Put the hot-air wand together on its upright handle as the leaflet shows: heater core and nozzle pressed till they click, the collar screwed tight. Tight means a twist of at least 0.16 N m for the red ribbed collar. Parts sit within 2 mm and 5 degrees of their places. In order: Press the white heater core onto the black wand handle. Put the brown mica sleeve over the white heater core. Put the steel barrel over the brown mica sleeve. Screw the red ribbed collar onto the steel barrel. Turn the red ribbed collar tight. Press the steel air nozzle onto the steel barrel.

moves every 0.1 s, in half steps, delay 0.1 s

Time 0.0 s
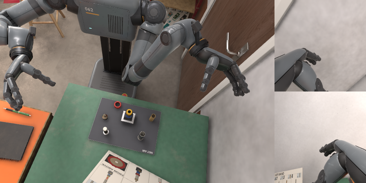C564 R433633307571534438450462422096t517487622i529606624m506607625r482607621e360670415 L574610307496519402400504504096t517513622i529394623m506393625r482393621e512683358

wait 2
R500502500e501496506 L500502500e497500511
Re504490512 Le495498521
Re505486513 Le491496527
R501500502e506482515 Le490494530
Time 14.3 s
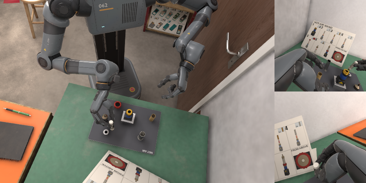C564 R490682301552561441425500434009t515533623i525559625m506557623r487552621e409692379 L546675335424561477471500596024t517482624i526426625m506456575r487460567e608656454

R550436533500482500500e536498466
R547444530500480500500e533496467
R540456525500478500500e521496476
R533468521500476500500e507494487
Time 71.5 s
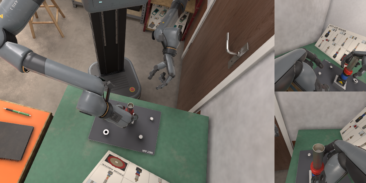C564 R508686310522587544581508442028t516516623i526577625m506543575r487540566e399620346 L537676346437562453440499580028t517484623i526424625m506456574r487460566e578651474

R514496497503406501500
R516496501502396499500
R518496504502390499500
R517498507500388500500
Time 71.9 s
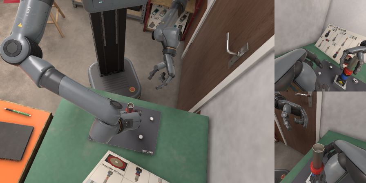C564 R509685310488586549599508510028t516516623i526577625m506543575r487540566e420622337 L537676346437562453440499580028t517484623i526424625m506456574r487460566e578651474

R514498511501388502500
R511498512501394502500
R509496513499402503500
R504496512499422503500
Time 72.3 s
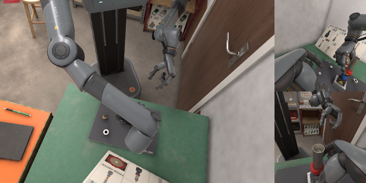C564 R511685311455586522556508583028t516516623i526577625m506543575r487540566e462618338 L538676346437562453440499580028t517484623i526424625m506456574r487460566e578651474

R502496508499442503500
R500498504499466503500
R499500503499486503500
hold
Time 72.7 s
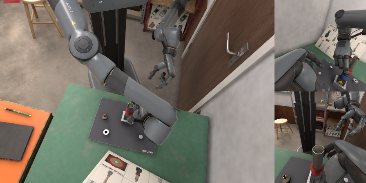C564 R511685312450586509531509595028t516516623i526577625m506543575r487540566e470617341 L537676346437562453440499580028t517484623i526424625m506456574r487460566e578651474

R500500500
hold
hold
Rt500501501i500498500
Rt500505501i499495500
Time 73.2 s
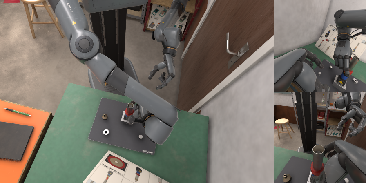C564 R511685312449586508530509595028t516516623i526577625m506543575r487540566e471617341 L537676346436562453440499580028t517484623i526424625m506456574r487460566e578651474

Rt500505500
Rt500505500i499495500
Rt500505500i499494500
Ri499494500
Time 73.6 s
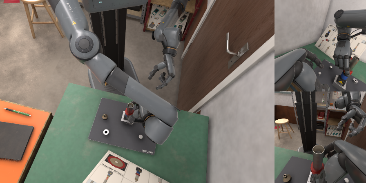C564 R511685312449586508530509595021t517520624i526572625m506543575r487540566e471617341 L537676346437562453440499580028t517484623i526424625m506456574r487460566e578651474

Rt501502499i500497499
Rt501507498i499492498m500500498r500500498
Rt501513497i499487496m500500497r500500497
Rt501515497i499486496m500500497
Rt502515497i499485496m500500497r500500497
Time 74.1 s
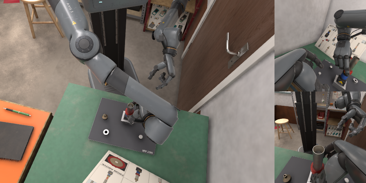C564 R511685312449586508530509595018t516522623i526569625m506544572r487540564e471617341 L537676346437562453440499580028t517484623i526424625m506456574r487460566e578651474

R500500500500514500500m500500497r500500497
R499500498502530499500m500500497
R496500493502550499500i499486496m500500497r500500497e449498479
R495500491500568500500
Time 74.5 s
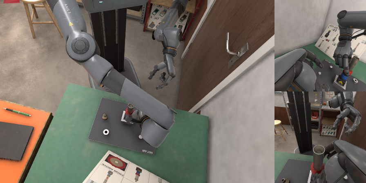C564 R511685312451586516545509589018t515522623i526569625m506544569r487540561e468618340 L538676346436562453440499580028t517484623i526424625m506456574r487460566e578651474

R494500492500582500500m500500497r500501497
R491500491499590498500
R489500492501592497500
R488500495501592497500m500501498r500501499e359512509
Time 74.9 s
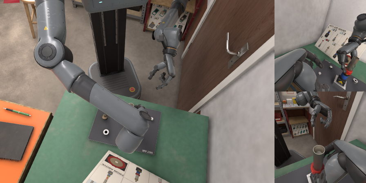C564 R510685311469586540588510547018t515522623i526569625m506544566r487541558e446620335 L537676346436562453440499580028t517484623i526424625m506456574r487460566e578651474

R487500497500592500500
R488500499500594500500
R487502502499594498500
R486502503499592498500
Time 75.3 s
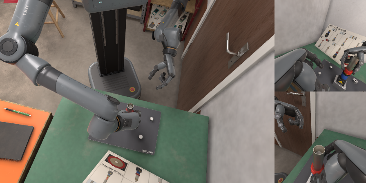C564 R509685310501586551598510480018t515522623i526569625m506545564r487542557e417622338 L537676346436562453440499580028t517484623i526424625m506456574r487460566e578651474

R489502505499584498500
R492502506501574497500
R496502509501570497500
R497500511499568498500
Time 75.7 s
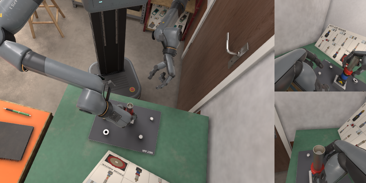C564 R508685311530586541569509429018t515522623i526569625m506545564r487542557e399619346 L537676346436562453440499580028t517484623i526424625m506456574r487460566e578651474

R497500511499570498500
R497500511499576498500t505515497r500501499
R497500511497584499500
R498500510498590501500
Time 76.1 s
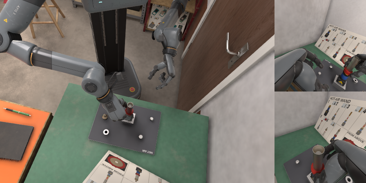C564 R507685312547586519523509403018t515522623i526569625m506545564r486543557e394633358 L537676346436562453440499580028t517484623i526424625m506456574r487460566e578651474

R501500511498594501500e567592544
R503500510497594499500e588580531
R504500512498594501500e605570525
R505498511500590500500e616558521
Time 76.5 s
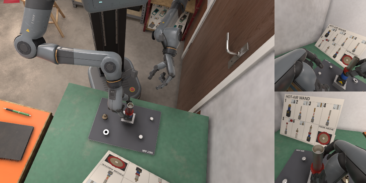C564 R507685313549586484456508411018t516522623i526569625m506545564r486543556e406652368 L537676346437562453440499580028t517484623i526424625m506456574r487460566e578651474

R507498510498584501500e619544518
R508498507499572503500e610532522
R507498505501556502500e594524530
R505498504500536500500e564514524
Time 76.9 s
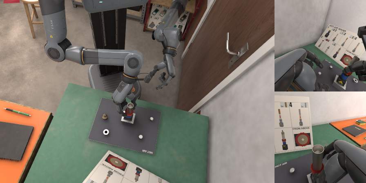C564 R508685314532586460415508449018t517522623i526569625m506545564r486543556e430662373 L537676346437562453440499580028t517484623i526424625m506456574r487460566e578651474

R502498504498516501500
R498498501
hold
hold
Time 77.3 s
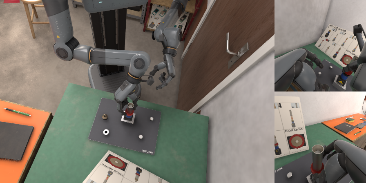C564 R508685314527586456409508459018t517522623i526569625m506545564r486543556e438664377 L537676346437562453440499580028t517484623i526424625m506456574r487460566e578651474

hold
Rt502511498i499489497
R500498500500496500500t501504499i500496499
R497498499500480500500t500499500i500501500e482506514
R495500498500462500500t500499500i500501500
R493498495500438500500t500498500i500502500
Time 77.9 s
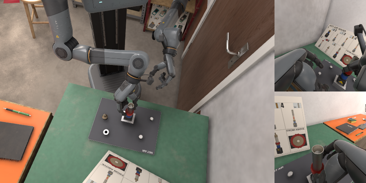C564 R508685314532586459414508450020t516521623i526571625m506545564r486543556e433665378 L538676346436562453440499580028t517484623i526424625m506456574r487460566e578651474

R493500490500416500500t500498500i500502500
R494500488500400500500t500494500i500505500m500500502r500499502
R496500488500390500500m500499505r500499505e370434470
R499500489502388499500t500497500i500504500m500499507r500499505e383412452
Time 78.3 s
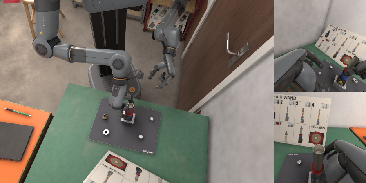C564 R507686313547586482453507412024t516518623i526573625m506545564r486543557e414660376 L537676346436562453440499580028t517484623i526424625m506456574r487460566e578651474

R502498490502390499500m500499507r500499505e410396434
R503496489501400497500m500500506r500499505
R503498489501412497500r500499504
R503498489502420499500r500499503
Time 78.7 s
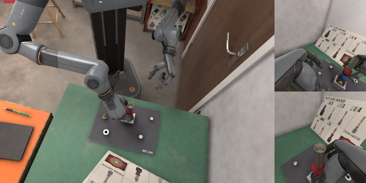C564 R508686312543587525537508408029t516515623i526577625m506543574r487541564e395635358 L537676346437562453440499580028t517484623i526424625m506456574r487460566e578651474

R503498489500424500500
R503498489500426500500
R506496490502424499500r500500501
R511496495502414499500
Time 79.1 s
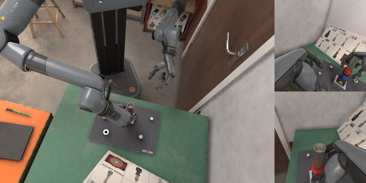C564 R508686311526587543577509437029t516515623i526577625m506544574r487540566e399623347 L537676346437562453440499580028t517484623i526424625m506456574r487460566e578651474

R514496497502404499500
R516496501502396499500
R518496504500390500500
R517496507501388502500
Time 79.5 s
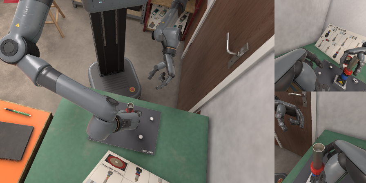C564 R509686310493586550600508500029t516515623i526577625m506544574r487540567e421624338 L537676346437562453440499580028t517484623i526424625m506456574r487460566e578651474

R514496511501388502500e676466489
R511496512501394502500e664464508
R507496510499402503500e642472528
R503496510499422503500
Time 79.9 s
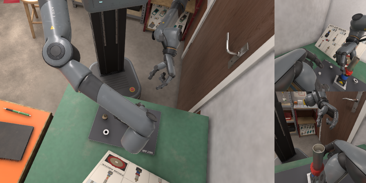C564 R511685311459586530569508572029t516515623i526577625m506544574r487540567e456619336 L538676346437562453440499580028t517484623i526424625m506456574r487460566e578651474

R502496508499442503500
R500498504499468503500
hold
hold
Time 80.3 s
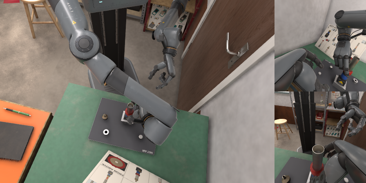C564 R511685312450586509531508595029t516515623i526577625m506544574r487540567e471617341 L537676346437562453440499580028t517484623i526424625m506456574r487460566e578651474

hold
R501500502500498500500t501502500i500498500
Rt500505500i499495500
hold
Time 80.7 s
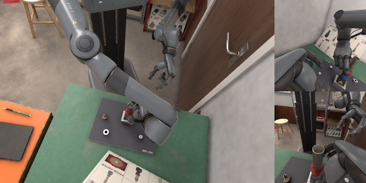C564 R511685312449586508530509595029t516515623i526577625m506544574r487540567e471617341 L537676346437562453440499580028t517484623i526424625m506456574r487460566e578651474

Rt500504500i500495500
Rt500504500i499495500
Ri499495500
Rt500499500i500499500
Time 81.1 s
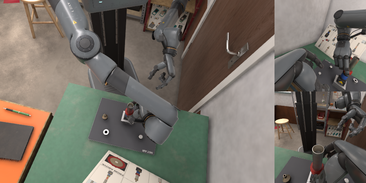C564 R511685312449586508530509595020t516520624i526570625m506544574r487540567e471617341 L537676346437562453440499580028t517484623i526424625m506456574r487460566e578651474

Rt501505499i500495498r500500499
Rt501511498i499490497m500500497r500500497
Rt502515497i499486496
R499500498500502500500i499487497m500500497r500500497
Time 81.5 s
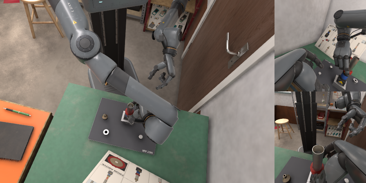C564 R511685312449586508530509595019t516521623i526569624m506544573r487540565e471617341 L537676346437562453440499580028t517484623i526424625m506456574r487460566e578651474

R499500498500516500500m500500497r500500497
R498500496500532500500i499487497m500500497r500500497
R495500494500552500500m500500497r500500497
R494500492500570500500m500500497r500500497e409510472
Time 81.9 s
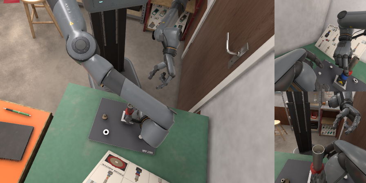C564 R511685312451586516545509589018t516522623i525569625m506544569r487540561e468617340 L538676346436561453440499580028t517484623i526424625m506456574r487460566e578651474

R493500490500584500500e383516474
R491500491501590497500m500500497r500501497e363518482
R487500493501594497500
R487500496500594500500
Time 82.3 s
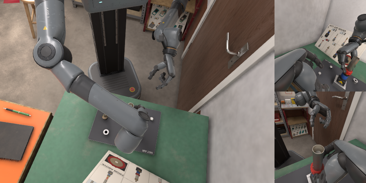C564 R510685311474586544592509537018t516522623i525569625m506544565r487541557e437621334 L537676346436562453440499580028t517484623i526424625m506456574r487460566e579651474

R487500497500594500500i499486496m500501498r500501499
R488502499499594498500e370496535
R487502502499592498500e382484538
R486502503499590498500
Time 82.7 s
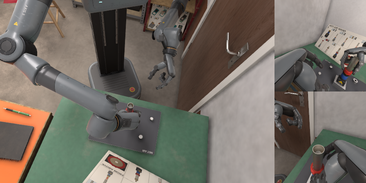C564 R509685310503586550597510477018t515522623i525569625m506545564r487542557e416622338 L537676346436562453440499580028t517484623i526424625m506456574r487460566e578651474

R489502505499582498500
R490502507501572497500
R494502510501568497500
R497502513500568500500e468570561
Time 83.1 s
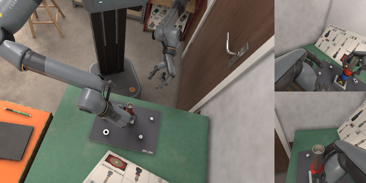C564 R508685310531586540568509428018t516522623i525569625m506545563r487542557e398618346 L537676346436561453440499580028t517484623i526424625m506456574r487460566e579651474

R497502513500570500500e485602575
R496502509499576498500
R496502509497586499500
R498502510498592501500
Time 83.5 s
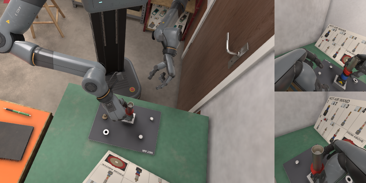C564 R507686312548586518521509403018t515522623i525569625m506545563r487542557e394636360 L537676346436562453440499580028t517484623i526424625m506456574r487460566e579651474

R499500512500594500500e573588550
R502500513498594501500t505513497r500501500e592576536
R505500511498594501500e612566526
R507500510500592500500e623552520
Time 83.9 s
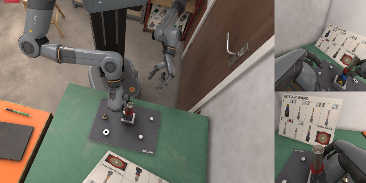C564 R507686313548586483454508412018t516522623i525569625m506545563r486543556e408655371 L537676346437562453440499580028t517484623i526424625m506456574r487460566e578651474

R508500512501586502500e624538518
R509498509499576503500e621530530
R507498505499558503500e599518530
R505498504501538502500
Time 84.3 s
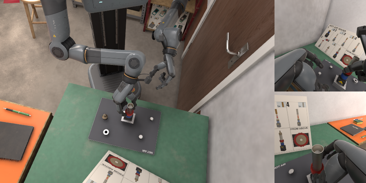C564 R508686314530586459412508453019t517522623i525568625m506545563r486543556e433664377 L537676346437562453440499580028t517484623i526424625m506456574r487460566e578651474

R502498504500518500500
hold
hold
hold
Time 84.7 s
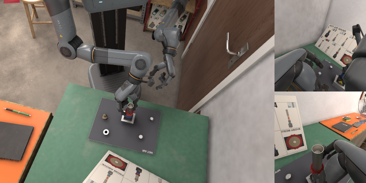C564 R508686314525586455407508463019t517521623i525568625m506545563r486543556e441665380 L537676346437562453440499580028t517484623i526424625m506456574r487460566e578651474

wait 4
Rt501508499i499492498
R500498500500496500500t500501500i500499500
R500498500500482500500t500499500i500501500
R496498497500464500500t500499500i500502500
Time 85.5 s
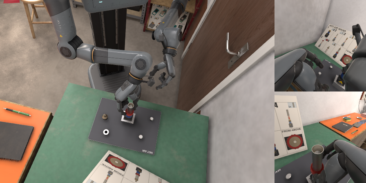C564 R508685314526586456408508461020t516520623i526570625m506545563r486543556e439665379 L537676346436562453440499580028t517484623i526424625m506456574r487460566e578651474

R493500495500440500500t500498500i500502500
R492500493500420500500t500497500i500502500e386480484
R492500493500408500500t501495500i501505500m500499504r500499503e369462477
R495500489500400500500t501497500m500499507r500499505e370446474
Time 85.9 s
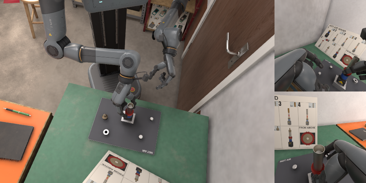C564 R508685313541586470431508428023t516519623i526572625m506545563r486543556e424663377 L537676346436561453440499580028t517484623i526424625m506456574r487460566e578651474

R496500488500396500500i500504500m500498507r500499505e383428465
R499500489502394499500m500500506r500499505e401414452
R502498490502398499500m500501505r500499505e428404438
R503496487501406497500r500499504e455396424
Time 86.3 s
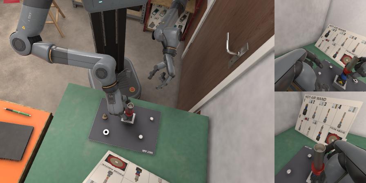C564 R508686313549587507500508400028t517516623i526577625m506543571r487542562e400649369 L537676346437562453440499580028t517484623i526424625m506456574r487460566e578651474

R503498487501414497500
R503498487502422499500m500500501
R503498489502426499500
R506498490500426500500e547458442
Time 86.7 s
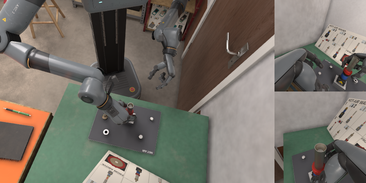C564 R508686312535586536561509421028t517516623i526577625m506544575r487541566e396628352 L537676346437562453440499580028t517484623i526424625m506456574r487460566e578651474

R509496491500424500500e564490454
R512496496502418499500
R513496498502408499500
R514496502501398502500
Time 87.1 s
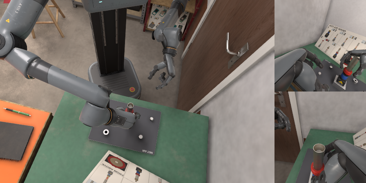C564 R508686310510586549594509466028t517516623i526577625m506544575r487541566e408623342 L537676346437562453440499580028t517484623i526424625m506456574r487460566e578651474

R515496503501394502500
R514498506501396502500
R513498507501404502500
R509496509501414502500
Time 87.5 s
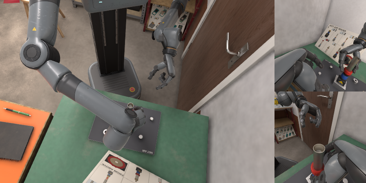C564 R510686311473586543591508540028t517516623i526577625m506544575r487541566e438623335 L537676346437562453440499580028t517484623i526424625m506456574r487460566e578651474

R505496509501432502500
R503498505499454503500
R501498502499476503500
hold
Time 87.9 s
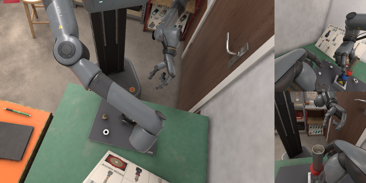C564 R511685312455586525560508579028t517516623i526577625m506544575r487541566e461619338 L538676346437562453440499580028t517484623i526424625m506456574r487460566e578651474

hold
hold
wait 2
R498502501
hold
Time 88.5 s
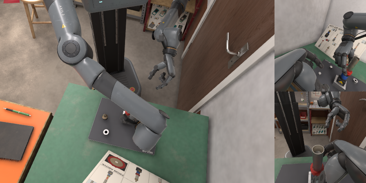C564 R511685312454586523558509581028t517516623i526577625m506544575r487541566e462619338 L537676346436562453440499580028t517484623i526424625m506456574r487460566e578651474

hold
hold
Rt500504500i500496500
Rt500505500i500495500
Ri500495500
